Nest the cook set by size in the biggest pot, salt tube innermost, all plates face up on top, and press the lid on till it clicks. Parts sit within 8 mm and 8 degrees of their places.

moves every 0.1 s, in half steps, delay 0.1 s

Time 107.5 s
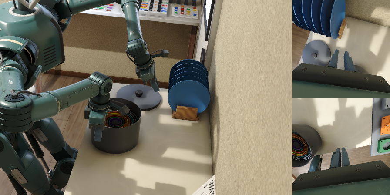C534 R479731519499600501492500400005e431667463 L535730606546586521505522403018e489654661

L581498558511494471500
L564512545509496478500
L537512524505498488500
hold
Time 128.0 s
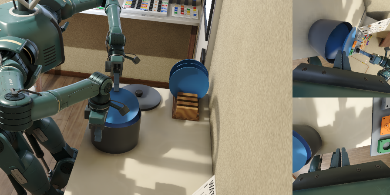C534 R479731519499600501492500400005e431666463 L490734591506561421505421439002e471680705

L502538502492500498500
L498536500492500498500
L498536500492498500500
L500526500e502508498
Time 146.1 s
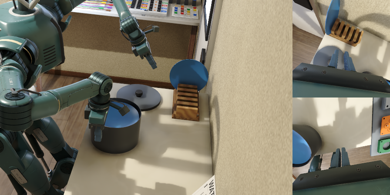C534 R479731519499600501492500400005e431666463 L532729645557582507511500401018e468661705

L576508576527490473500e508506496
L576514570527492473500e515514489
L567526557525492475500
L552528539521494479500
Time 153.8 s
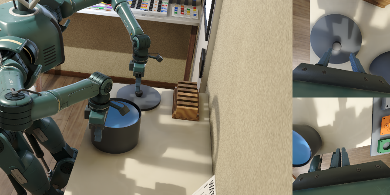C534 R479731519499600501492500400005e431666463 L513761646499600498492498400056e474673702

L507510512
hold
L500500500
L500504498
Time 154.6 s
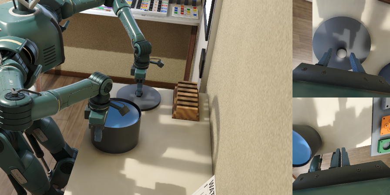C534 R479731519499600501492500400005e431666463 L514769647500600500491500400056e476676700

L500520500
L500510500
L500504500
hold
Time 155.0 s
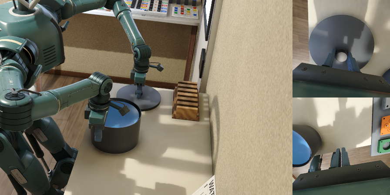C534 R479731519499600501492500400005e431666463 L514771647500600500491500400034e476677699

L500500500
L500494500
L500474500e494482506
L500448498e492468506
L499420490
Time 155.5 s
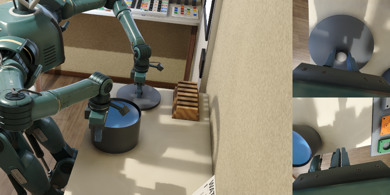C534 R479731519499600501492500400005e431666463 L514768647500600500491500400033e476674700

L495400482500500500500
L490392464498500500500
L485398449
L480412429498500500500
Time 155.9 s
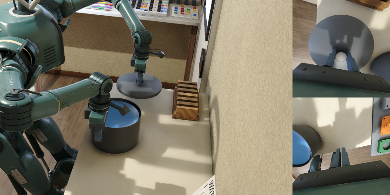C534 R479731519499600501492500400005e431666463 L513751644500600500492500400033e474668701

L473426413496500500500e522458461
L469444402e531462446
L468460396496500500500e537470434
L466476392e540480424
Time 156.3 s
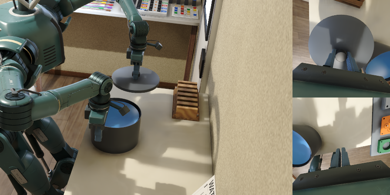C534 R479731519499600500492500400005e431666463 L507734624500600498492498400033e480658690

L464484388496500500500e538484420
L464490388e535488412
L464494388496500500500e531492406
L466494388e527494404
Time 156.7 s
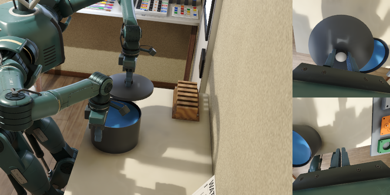C534 R479731519499600500492500400005e431666463 L500731601500600496492496400033e487655671

L466496390496502500500e521498403
L469506406e514502415
L476514427496500500500
L486510459
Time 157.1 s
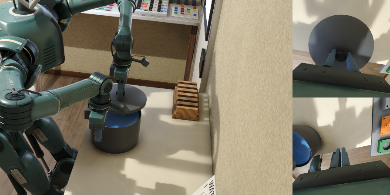C534 R479731519499600501492500400005e431666463 L493732579499600494491494401033e491656653

hold
hold
hold
L500516500
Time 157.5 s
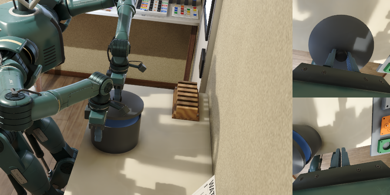C534 R479731519499600501492500400005e431666463 L492733576499600493492493401033e491656652

L500530498500500502500
L500532498
L500522500
L500512496
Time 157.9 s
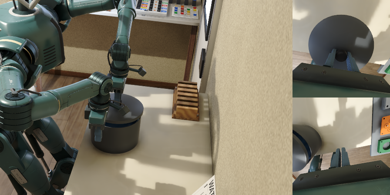C534 R479731519499600501492500400005e431666463 L492738576498600493492493401033e492660651

L497504490
L499500486
L499498486
L499502490504500500500
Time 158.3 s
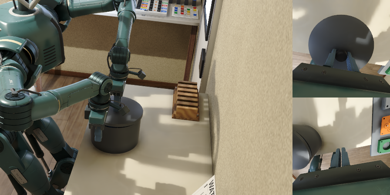C534 R479731519499600501492500400005e431666463 L491739574498600494491493401033e492660648

L500504492506500498500
L502506494506498498500
L502508496506498498500
L502512498
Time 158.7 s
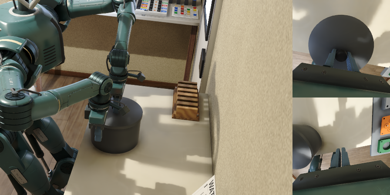C534 R479731519499600500492500400005e431666463 L491741574499600499491499400033e492660644

L500516500
L502520500
L502526500
L502526500
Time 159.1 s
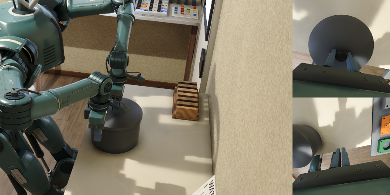C534 R479731519499600500492500400005e431666463 L491742574500600500491500400033e492661644

L502526500500500502500
hold
hold
L502512498
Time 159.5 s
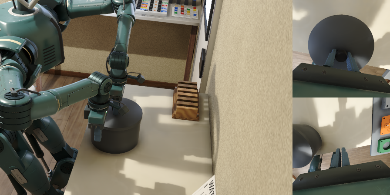C534 R479731519499600500492500400005e431666463 L491742574499600500491500400033e492661644

L502502498500500500523
L502498498
L502496498
L500494502
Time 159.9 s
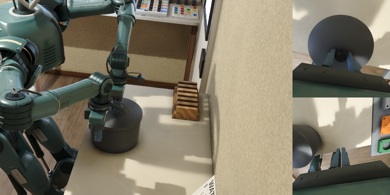C534 R479731519499600501492500400005e431666463 L492742573499600500491500400046e492661644

L500488502
L500470500
L500446502e492468508
L495420514e487452523
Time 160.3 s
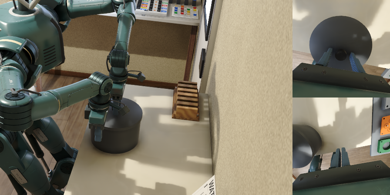C534 R479731519499600501492500400005e431666463 L491737574499600500491500400056e491658646

L490408531e484446539
L481410549e481450557
L477422561e477456565
L477446559
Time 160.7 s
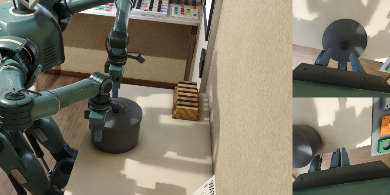C534 R479731519499600501492501400005e431666463 L489719581499600500491500400056e487647657

L480470547
L489488527
hold
L500500500
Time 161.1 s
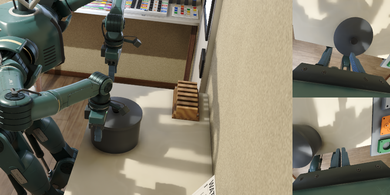C534 R479731519499600501492500400005e431666463 L486713589499600499491499400056e485645663

hold
hold
hold
hold
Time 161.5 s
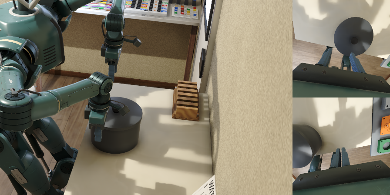C534 R479731519499600501492500400005e431666463 L486713589499600500491500400056e485645663

hold
hold
hold
hold
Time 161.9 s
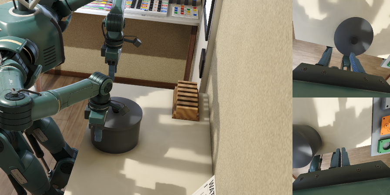C534 R479731519499600501492500400005e431666463 L486713589499600500491500400056e485645663

hold
hold
hold
hold
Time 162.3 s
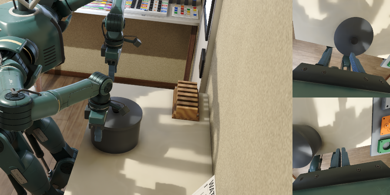C534 R479731519499600501492500400005e431666463 L486713589499600500491500400056e485645663

done
